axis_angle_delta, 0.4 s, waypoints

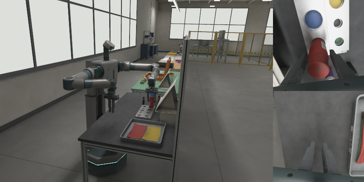R 439 -426 157, -1 0 -100, 100 9 -1, 20. L 557 163 98, -3 17 -99, -97 -23 -1, 64. Base. Camera 1399 -1708 832, -46 84 -29, 87 49 3

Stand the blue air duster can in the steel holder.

right position: 0.0 0.0 0.0
left position: -0.1 0.0 8.0; rotation: 0.64 0.77 -0.01 0.2
base: 0.0 0.0 0.0
